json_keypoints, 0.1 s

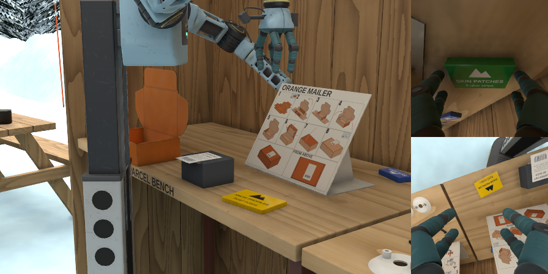R 341 -242 1211, 0 0 -100, -29 96 0, 70, tips 19 -43 129, 19 43 129, -19 43 129, -19 -43 129. L 570 275 883, 39 -23 -89, 51 86 0, 108, tips 19 62 131, 19 -62 131, -19 -62 131, -19 62 131. Base. Camera 174 -1420 1289, 0 98 -20, 100 0 0
{"right": {"points": [340.4, -242.0, 1331.3, 353.5, -285.1, 1211.4, 327.9, -199.2, 1211.2], "thumb": [18.6, -43.1, 129.2], "index": [18.6, 42.7, 128.6], "middle": [-18.6, 42.7, 129.1], "ring": [-18.6, -43.3, 129.3]}, "left": {"points": [522.7, 302.6, 990.2, 602.2, 329.9, 883.3, 537.2, 219.9, 883.3], "thumb": [18.6, 62.0, 131.3], "index": [18.6, -62.0, 131.0], "middle": [-18.6, -62.2, 131.0], "ring": [-18.6, 62.2, 131.1]}, "base": [0.0, 0.0, 0.000]}

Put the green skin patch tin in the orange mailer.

{"right": {"points": [340.4, -242.0, 1331.2, 353.6, -284.9, 1211.3, 328.1, -199.3, 1211.1], "index": [18.6, 42.9, 129.1], "middle": [-18.6, 43.0, 129.4], "ring": [-18.6, -43.2, 129.4]}, "left": {"points": [522.6, 302.5, 990.4, 598.9, 324.3, 883.6, 540.4, 225.2, 883.6], "thumb": [18.7, 54.0, 131.3], "index": [18.6, -53.0, 131.0], "middle": [-18.6, -53.2, 131.0], "ring": [-18.6, 53.2, 131.1]}}
